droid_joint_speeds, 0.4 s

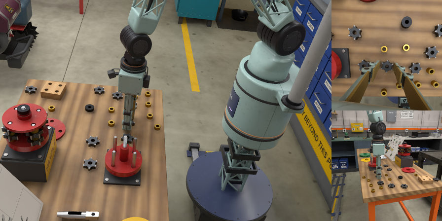R joints -22 40 125 0 14 30, 600 228 28, 0 0 -100, -13 -99 0, 56. Torso joints 164. Camera 615 1255 924, -11 -77 -63, -99 4 13

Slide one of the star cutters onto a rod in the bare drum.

[0.00, 0.01, -0.01, 0.00, 0.01, 0.00, 0.91, 0.000]
